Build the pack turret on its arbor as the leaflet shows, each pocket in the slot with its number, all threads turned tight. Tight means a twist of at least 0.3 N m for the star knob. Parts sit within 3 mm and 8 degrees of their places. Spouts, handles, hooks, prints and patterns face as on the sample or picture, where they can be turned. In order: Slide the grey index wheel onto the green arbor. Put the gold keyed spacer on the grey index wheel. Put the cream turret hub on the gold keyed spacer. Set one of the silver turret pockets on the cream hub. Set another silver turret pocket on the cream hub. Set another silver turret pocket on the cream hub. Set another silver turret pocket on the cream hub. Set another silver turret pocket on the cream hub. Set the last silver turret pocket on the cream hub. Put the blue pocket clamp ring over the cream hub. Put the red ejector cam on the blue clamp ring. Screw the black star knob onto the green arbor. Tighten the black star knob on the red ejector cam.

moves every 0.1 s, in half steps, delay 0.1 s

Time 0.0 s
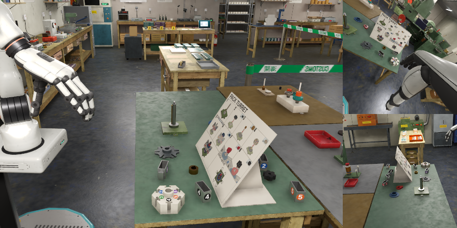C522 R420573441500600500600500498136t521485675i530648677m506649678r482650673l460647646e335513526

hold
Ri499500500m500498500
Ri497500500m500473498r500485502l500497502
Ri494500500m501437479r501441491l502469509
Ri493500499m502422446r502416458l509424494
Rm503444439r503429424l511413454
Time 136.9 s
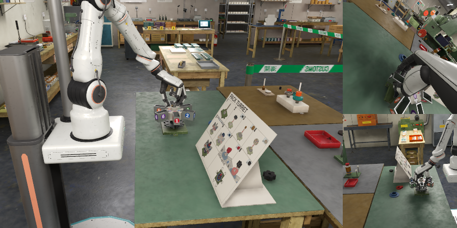C522 R502623601501600496599499512028t521541676i533590678m508591678r485561580l469559573e429492526

R508430499t500490500i500510500m500510500r500498506l500500504
R528428496502506500500t500486500i500514500m501514500r500498505l501497507
R556442496502508500500t500484500i500517500m501517500r500498509l501498504
R584474496500512500500l502497505
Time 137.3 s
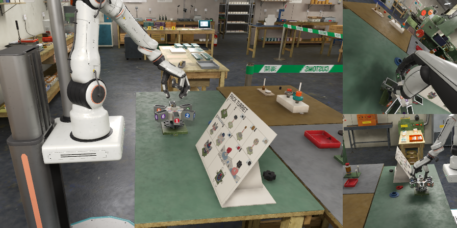C522 R507609600501600497600499508052t521529677i533602678m509603678r485559585l469558578e426490520

R605502495500516500500r500499507l501499505
R615526494502518500500r500500503l501498504
R613536492502518498500r500500503l500500503
R611544492502520498500
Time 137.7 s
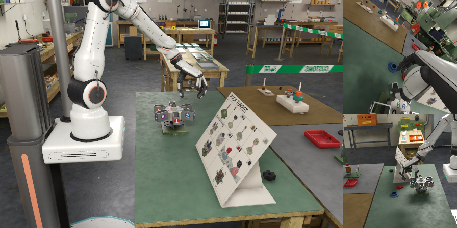C522 R529611600499600497600501497069t521521676i533611678m509612678r486558592l470555583e436493529

R609552494504520496500r500499501
R603560495504518496500l501500501
R593564494502516496500
R575570495502512496500
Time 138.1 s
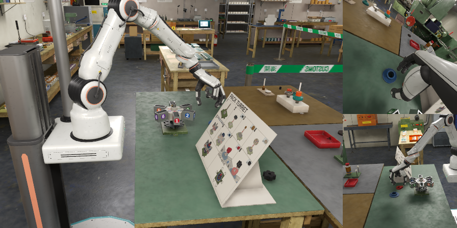C522 R553623599498600499598502483069t521521676i533611678m509612678r486557594l470556584e453502540

R552570496502510496500
R526552496
R508536499500504494500
R500522498500502496500
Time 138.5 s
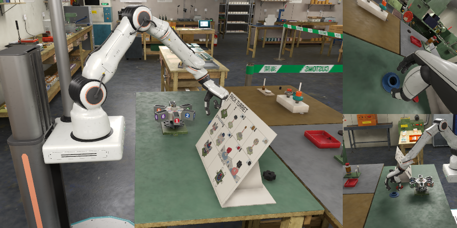C522 R563637598499600500597501477069t521521676i533611678m509612678r486557594l470556585e464512546

R498512500
R498504498
hold
hold
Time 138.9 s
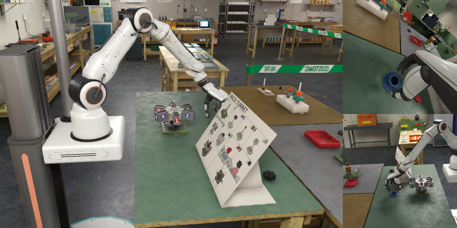C522 R563640598500600500597500476069t521521676i533611678m509612678r486557594l470556585e466514548

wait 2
R498504502t500505500i500495500m500495500
R498510502
R498516502t500505500i500495500m500495500
R498518500t500504500i500496500m500496500
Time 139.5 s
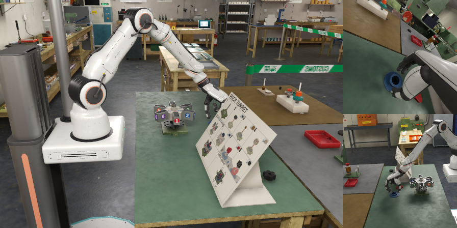C522 R563641599500600500597500476062t521524677i533608678m509608678r486557594l470556585e466514548

R498516498i500498500m500498500
R498512498t501512498i500494499m500494498r500501497l500500497
R500510498t500501500i500499500m500499500r500501500l501500500
R500506498i500501500m500501500r500500501l500500501
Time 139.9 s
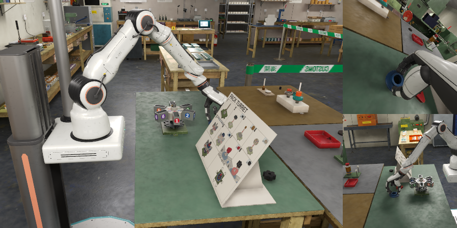C522 R563645599500600500597500476052t521530676i533604678m509604677r486557593l470556584e467516549

R498502498
hold
Rt500498500
hold
Rt500501500i500498500m500498500
R498502498t500504500i500496500m500496500
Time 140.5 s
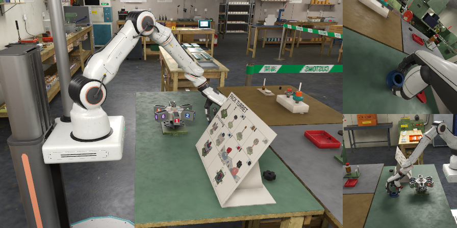C522 R563646599500600500597500476054t521529676i533604678m509605677r486557594l469556585e468516550

hold
Rt500504500i500495500m500496500
Rt500504500i500496500m500496500
Rt500504500i500496500m500501500
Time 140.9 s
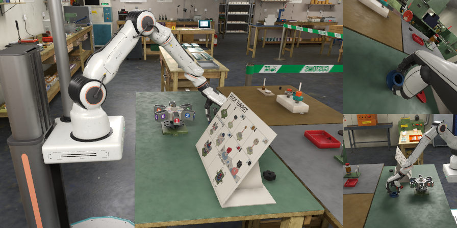C522 R563646599500600500597500476047t521531676i533600678m509601678r486557594l469556585e468516550

Rt500504500i500495500
Rt500501500i500499500m500499500
Rt501509498i500495499m500494499r500500498l501500498
Rt502519496i499491498m500490498r500500496l501500496
Rt502525494i499487497m499488497r500500496
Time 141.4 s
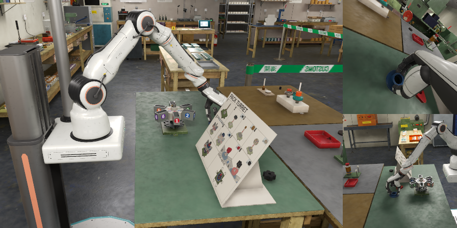C522 R563646599500600500597500476044t521533676i534598678m509599678r486557593l470556584e468517550

Rr500500496l501501496
Rt502525494i498487497m499488496r500500496l501501496
Rr500500496
R498492498r500501496l500501497
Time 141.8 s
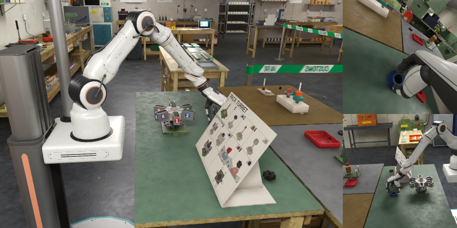C522 R563646599500600500597500476041t521535676i534597678m508598678r486557588l470557579e468517550

R496478498r500501496l500501497
R494448498500502498500
R490422495500504498500r500501496l500501497
R477402490500508500500
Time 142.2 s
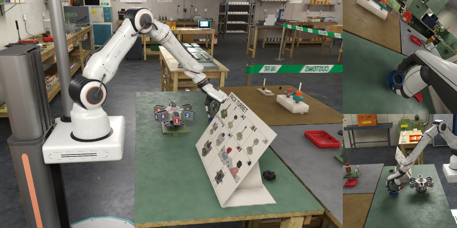C522 R562639599501600500597499475041t521535676i533597678m508598678r486557583l470558575e466514548

R461394485500512502500
R439398480500514502500r499502498l500501498
R424412475500516502500
R408426470500516502500
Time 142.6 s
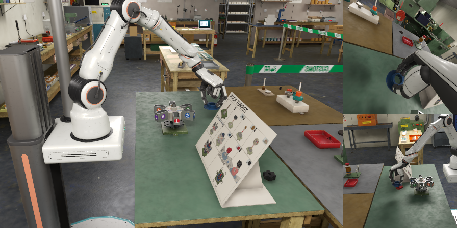C522 R553618596501600501594499467041t521535676i533597678m508598678r486559580l469559573e455504541

R398440465498516502500r500502499
R394454465498516502500
R388460464498518502500
R390468462498516504500
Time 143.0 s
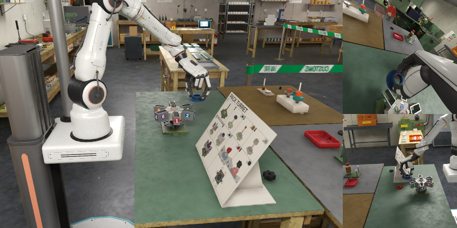C522 R531605589502600501589499455041t521535676i533597678m508598678r486561579l469559572e439494531

R392474464498514504500
R406484467498510504500
R424496473500506504500
R453510483500504504500
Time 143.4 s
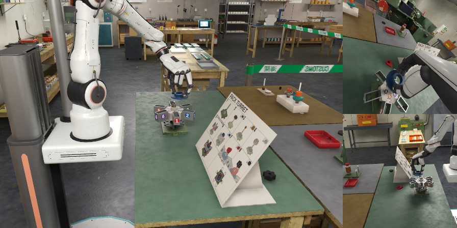C522 R509601582502600500585498447041t521535676i533597678m508598678r486561579l469559572e427490519

R479522490
R494522496
R500512498498500504500
hold
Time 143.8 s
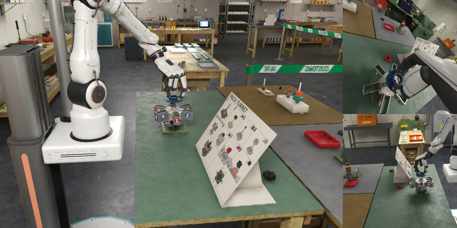C522 R504605581501600500584499446041t521535676i533597678m508598678r486561579l469559572e425490518

hold
hold
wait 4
R502498502496500504500
R504500506492500505500
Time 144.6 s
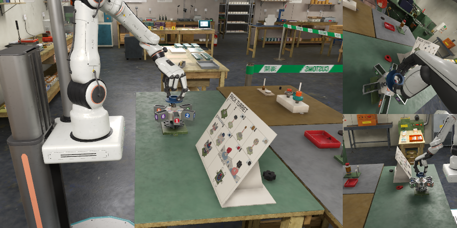C522 R504605581500600499584500446041t521535676i533597678m508598678r486561579l469559572e425490518

R503502508487500507500
R502502506487500507500
R502510502
R500520498
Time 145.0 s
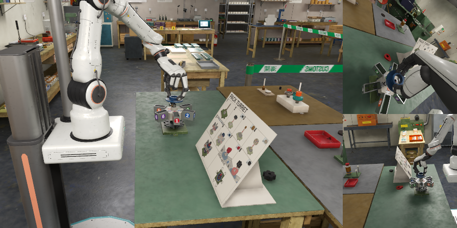C522 R505606582495599491584499446041t521535676i533597678m508598678r486561579l469559572e429491525

R498526498
R500526500
R500520498
R500516496
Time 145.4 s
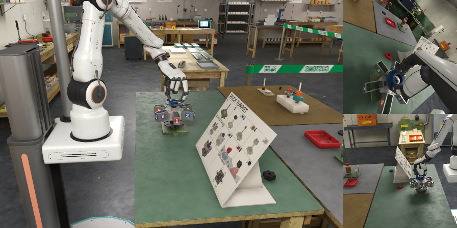C522 R505611583495599490584499446041t521535676i533597678m508598678r486561579l469559572e431492528

R498510498t501524494m501488497
R498508498
R500504496
R502502494
